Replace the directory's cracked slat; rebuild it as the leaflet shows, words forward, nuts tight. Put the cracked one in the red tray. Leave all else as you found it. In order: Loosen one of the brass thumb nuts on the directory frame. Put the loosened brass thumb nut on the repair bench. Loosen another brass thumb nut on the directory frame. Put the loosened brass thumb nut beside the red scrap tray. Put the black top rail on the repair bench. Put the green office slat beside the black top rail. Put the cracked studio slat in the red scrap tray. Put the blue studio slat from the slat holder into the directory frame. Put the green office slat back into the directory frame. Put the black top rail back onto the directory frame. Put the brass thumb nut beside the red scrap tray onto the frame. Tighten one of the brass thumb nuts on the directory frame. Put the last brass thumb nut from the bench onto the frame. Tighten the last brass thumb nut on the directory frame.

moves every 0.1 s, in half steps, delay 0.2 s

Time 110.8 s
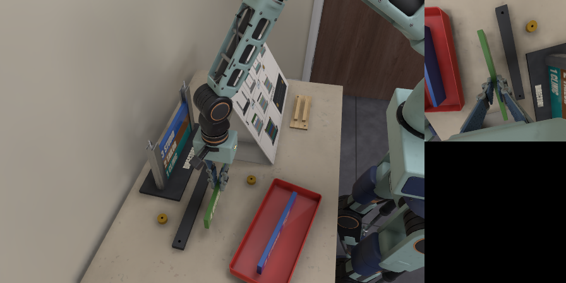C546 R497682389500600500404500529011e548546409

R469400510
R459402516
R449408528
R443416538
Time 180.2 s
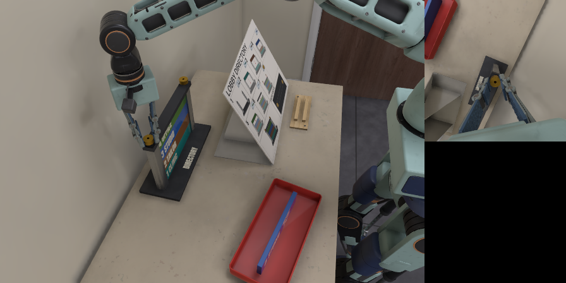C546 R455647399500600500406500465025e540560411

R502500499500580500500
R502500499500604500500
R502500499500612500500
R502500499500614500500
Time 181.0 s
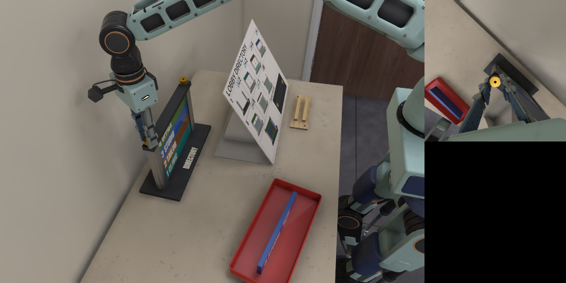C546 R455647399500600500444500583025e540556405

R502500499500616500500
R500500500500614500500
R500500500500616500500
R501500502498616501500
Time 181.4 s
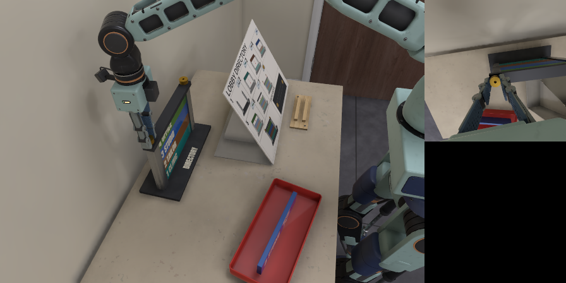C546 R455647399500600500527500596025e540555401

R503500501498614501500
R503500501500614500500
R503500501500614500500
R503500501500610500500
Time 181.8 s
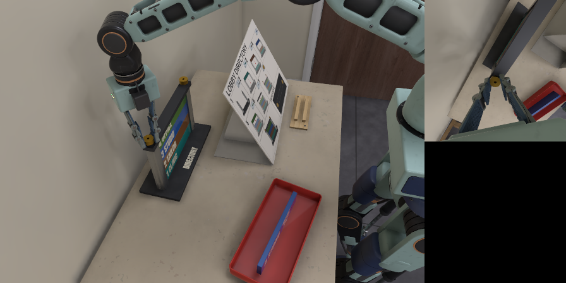C546 R455647399500600500591500540025e540554396

R503500501500592500500
R503500501500564500500
R503500501500534500500
hold
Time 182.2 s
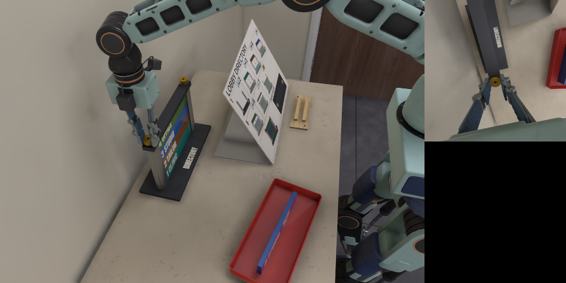C546 R455647399500600500595500467025e539554391

hold
R503500501500500500512
hold
hold
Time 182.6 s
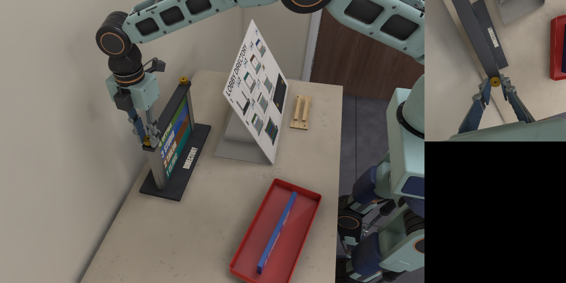C546 R455647399500600500591500458025e539554390

hold
R500500500500494500500
R500500500500474500500
R500500500500450500500
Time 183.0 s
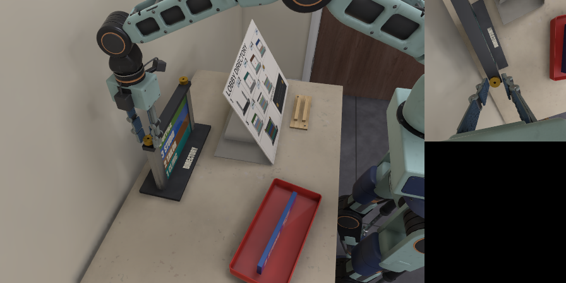C546 R455647399500600500591500459037e539554390

R500500500500420500500
R500500500500396500500e499502528
R500500500500388500500
R499500503500388500500
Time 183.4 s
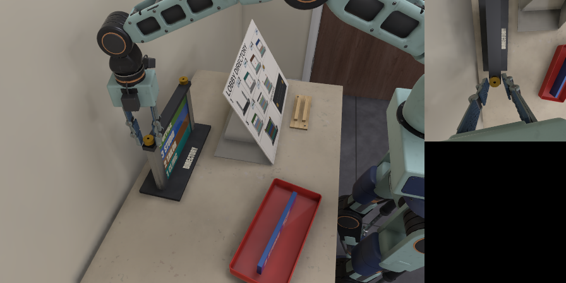C546 R455647399500600500600500505037e540553392

R500500500500388500500
R500502500500386500500
R500502500500386500500
R500500500500386500500
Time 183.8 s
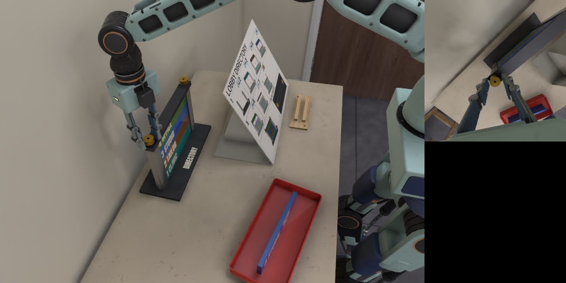C546 R455647399500600500561500580037e540554397

R500500500500384500500
R500500500500386500500
R500500500500386500500
R500500500500388500500
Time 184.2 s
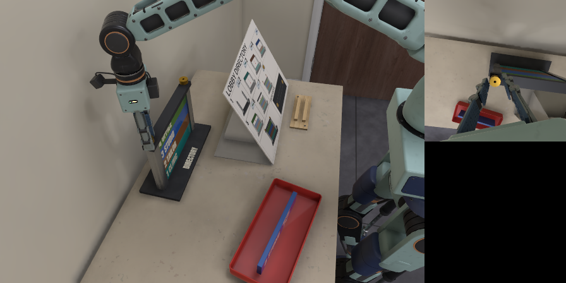C546 R455647399500600500478500597037e540555402

R500500500500388500500
R500500500500386500500
R500500500501386502500e498512526
R498500501501390502500
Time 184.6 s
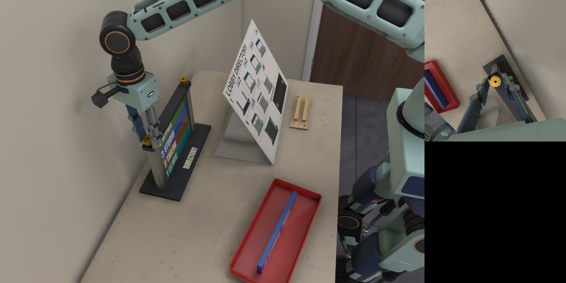C546 R456647399500600500411500546037e540557406

R500500500500410500500
R499500498500434500479
R500500500500466500500
hold
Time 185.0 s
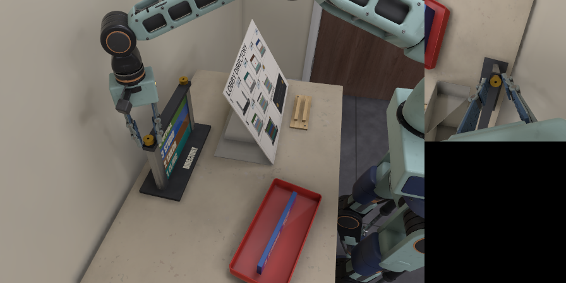C546 R455647399500600500404500473037e540559411

R500500500
hold
hold
R501500502500504500500
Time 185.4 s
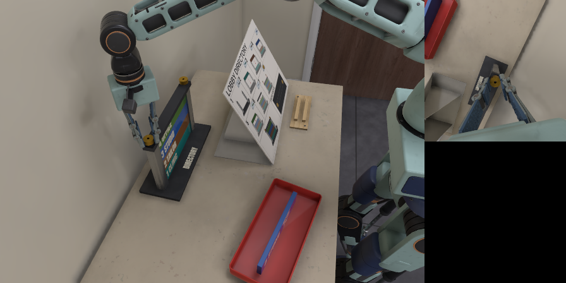C546 R455647399500600500407500464025e540560411

R503500501500524500500
R503500501500550500500
R502500499500580500500
R502500499500604500500
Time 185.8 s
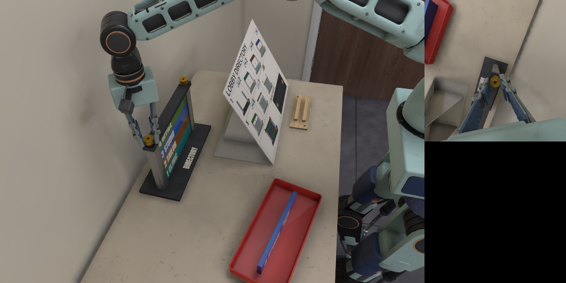C546 R455647399500600500403500477025e540559411

R502500499500614500500
R503500501499614498500
R503500501499614498500
R502500499499616498500
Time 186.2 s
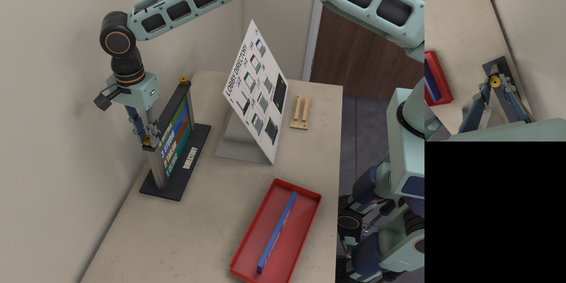C546 R455647399500600500414500551025e540557407

R502500499499616498500
R502500499499616498500
R502500499499614498500e499498487
R503500501499614498500
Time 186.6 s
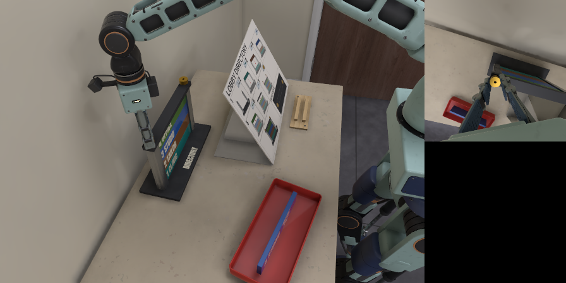C546 R455647399500600500485500599025e540555402

R503500501499616498500
R503500501500616500500
R503500501500614500500
R503500501500612500500
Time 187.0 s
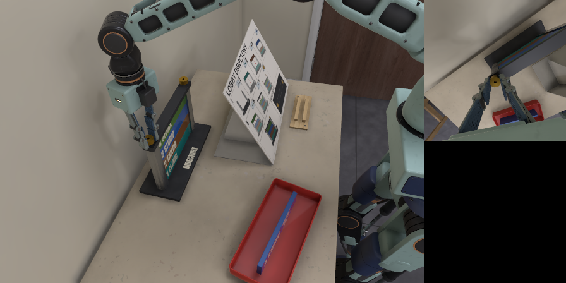C546 R455647399500600500566500575025e540554398

R503500501500614500500
R503500501500612500500
R503500501500590500500
R503500501500564500512
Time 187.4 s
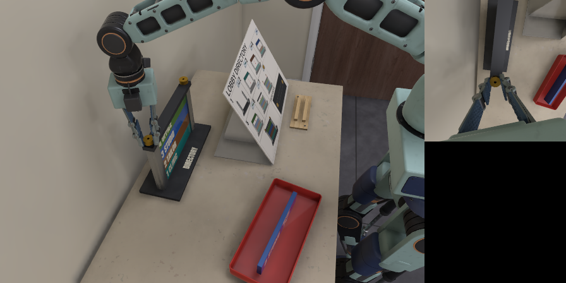C546 R455647399500600500600500499025e540554393

R503500501500534500500
R502500499500512500500
hold
R498500501500496500500
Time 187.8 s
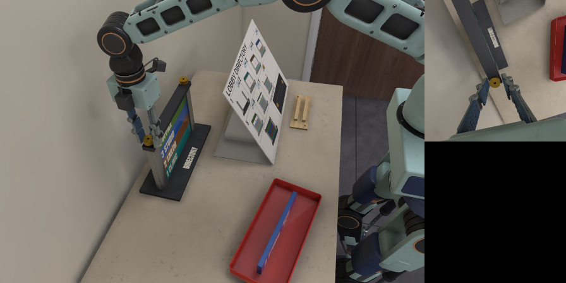C546 R456647399500600500591500459037e539554390

R500500500500476500500
R500500500500450500500
R500500500500420500500
R501500502500396500500
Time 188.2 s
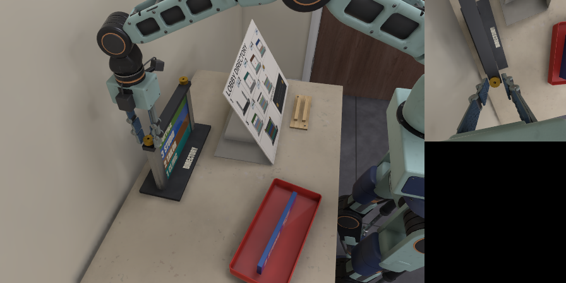C546 R455647399500600500596500471037e539554391

R500500500500388500500
R498500501500386500500e500504530
R500500500500384500500
R501500502500386500500
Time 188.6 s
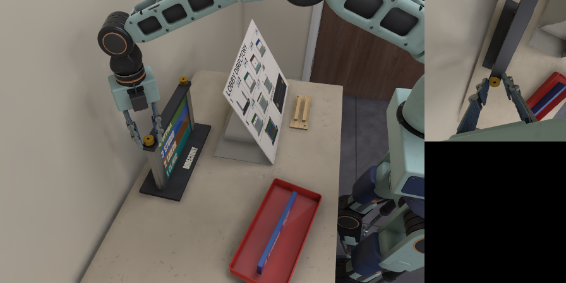C546 R455647399500600500589500546037e540554394

R500500500500386500500
R500502500500388500500
R500500500500386500500
R500500500500384500500
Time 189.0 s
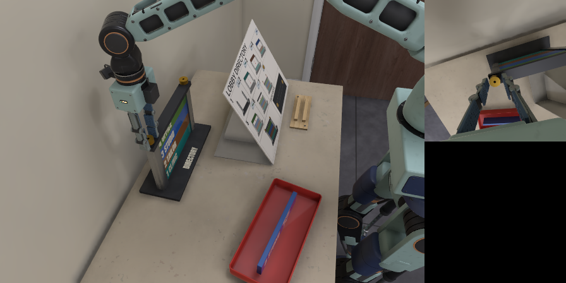C546 R455647399500600500522500598037e540554400

R499500498500386500500
R500500500500386500500
R500500500500384500500
R500500500500386500500
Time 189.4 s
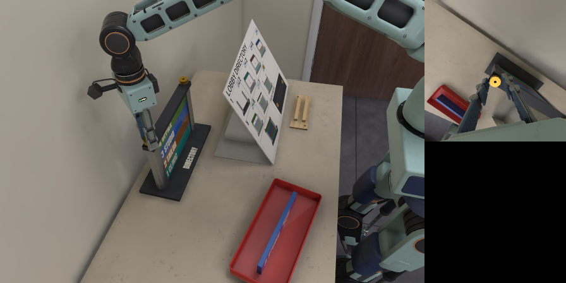C546 R455647399500600500439500580037e540556404

R500500500500388500500
R498500501501390502500e502512524
R500500500501408502500
R501500502500436500463
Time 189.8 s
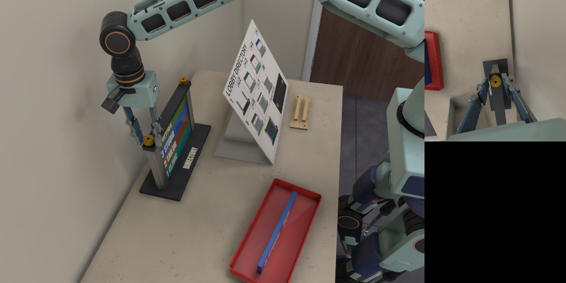C546 R455647399500600500400500505037e540558408

R499500498500466500500
R500500500500490500500
R500500500
hold
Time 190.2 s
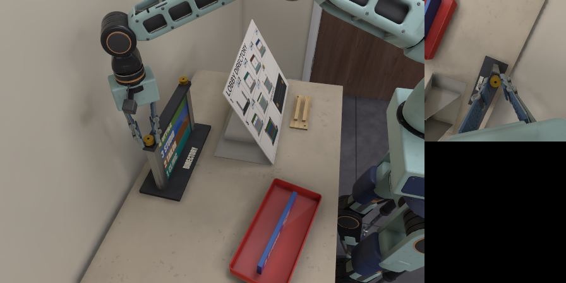C546 R455647399500600500406500465026e540560411

hold
hold
hold
R503500501500522500500
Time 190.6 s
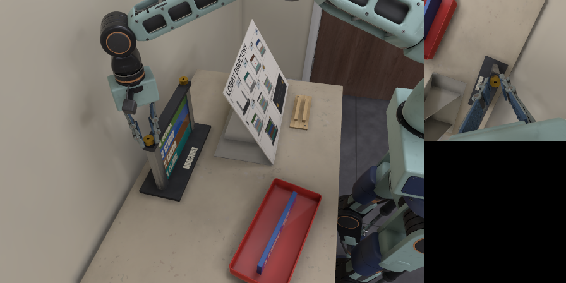C546 R455647399500600500406500465025e540560411

R503500501500550500500
R502500499500578500500
R502500499499600498500
R502500499499606498500
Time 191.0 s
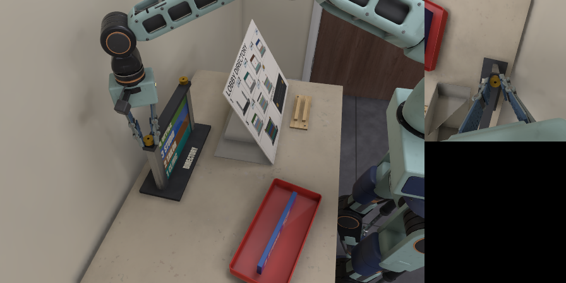C546 R455647399500600500401500490025e540559410

R502500499500608500500
R502500499500610500500
R502500499499610498500
R502500499499610498500
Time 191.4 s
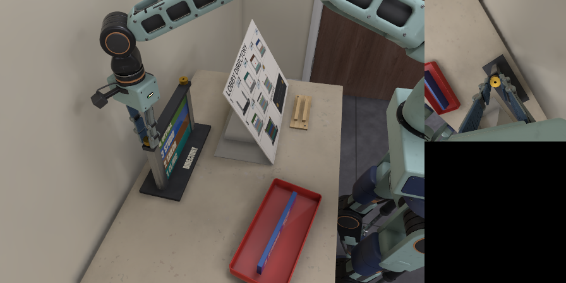C546 R455647399500600500424500565025e540557406

R502500499499608498500
R503500501499610498500e500496488
R503500501500610500500
R503500501500610500500
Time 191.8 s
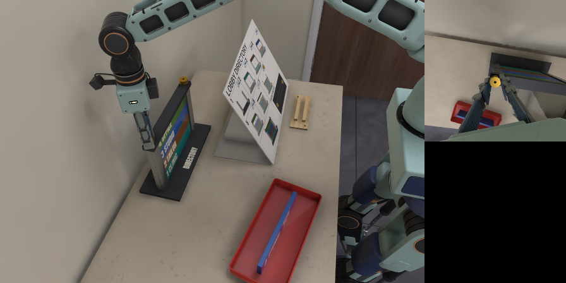C546 R455647399500600500497500600025e540555402

R503500501500608500500
R503500501500608500500
R503500501498608501500
R503500501498608501500
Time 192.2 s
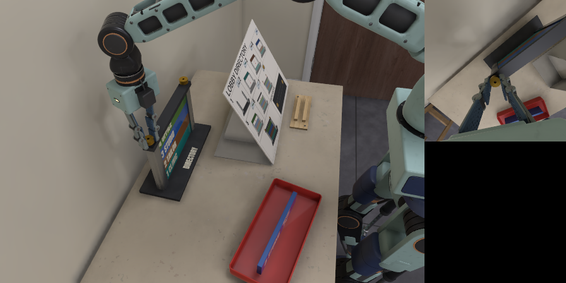C546 R455647399500600500572500569025e540554398

R503500501500604500500
R503500501500580500500
R503500501500554500500
R503500501500544500500
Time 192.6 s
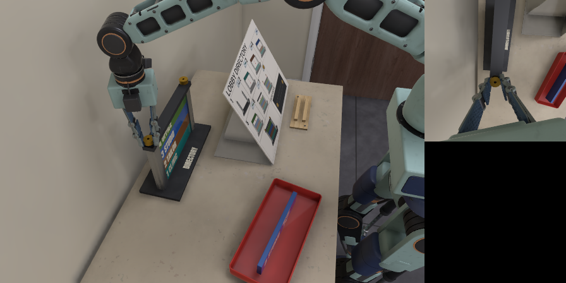C546 R455647399500600500600500498025e540554393

R503500501500540500500
R503500501500534500500
R503500501500526500500
hold
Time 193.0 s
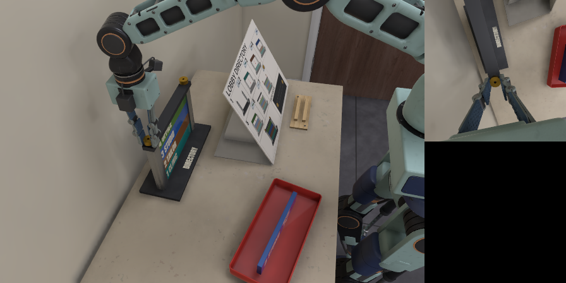C546 R455647399500600500595500468025e539554391

R503500501500506500500
hold
hold
hold
hold
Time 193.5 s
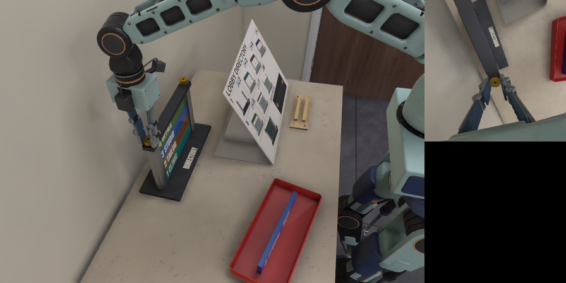C546 R455647399499600500592501460025e539553390

hold
R503500501499504498517
hold
R503500501500502500500
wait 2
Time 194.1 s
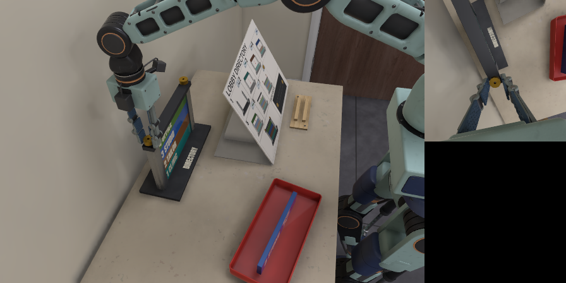C546 R455647399500600500591500459039e539554390

hold
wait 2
R500482500
R502462499500496500509
R508444498500480500500
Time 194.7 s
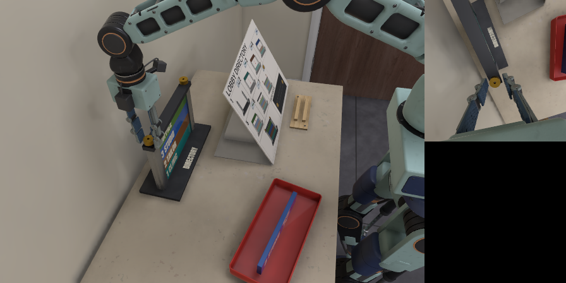C546 R455647399500600500591500459042e539553390

R518440495500460500524
R527448492500440500500e530458513
R534464490502426499520e532458517
R538476490502420499500
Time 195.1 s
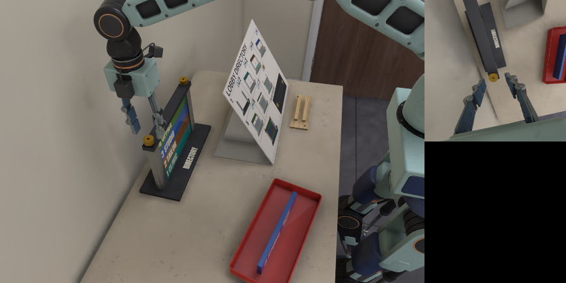C546 R457637398499600500596500474061e543548391

R541482487499420498524
R542486486499422498500
R545488486500420500524
R545490486500420500500
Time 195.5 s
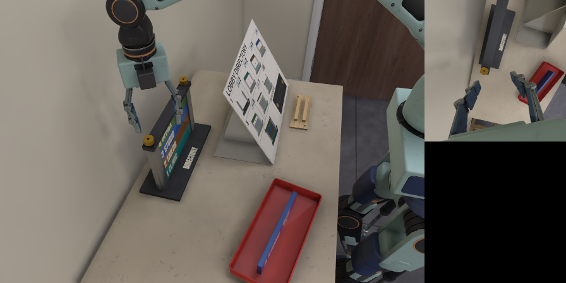C546 R466631396499600500595501532087e550538394

R546492488501420497524
R545494486501420497500
R547496485499420498521
R551498485500428500500
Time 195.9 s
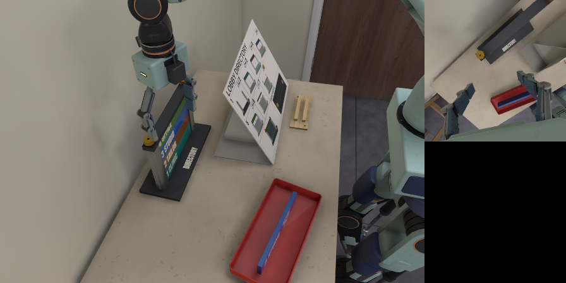C546 R476629393499600500559500581116e558530396

R556500485500438500500
R547504485499464498500
R534508490499488498500
R518508495
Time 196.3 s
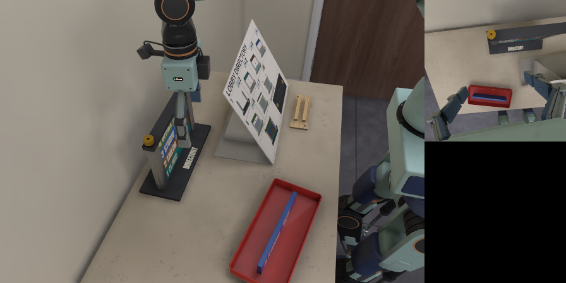C546 R487628390499600500508500600137e567523398

hold
hold
hold
hold
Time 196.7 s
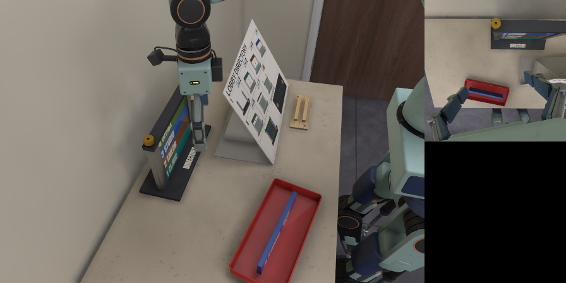C546 R492629388500600500502500600137e570522398

hold
hold
hold
hold
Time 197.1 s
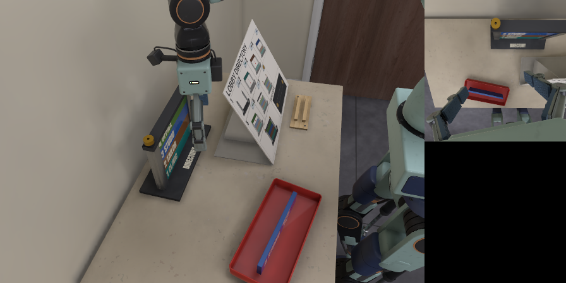C546 R491629388500600500502500600137e570522398

hold
hold
hold
hold
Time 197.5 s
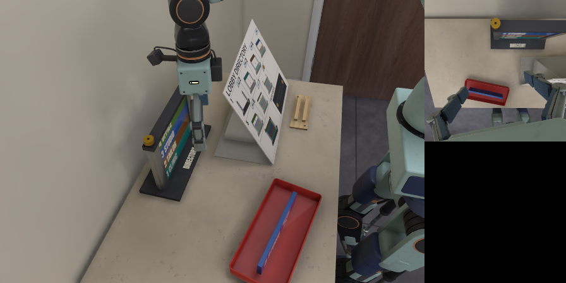C546 R491629388500600500502500600137e570522398

done
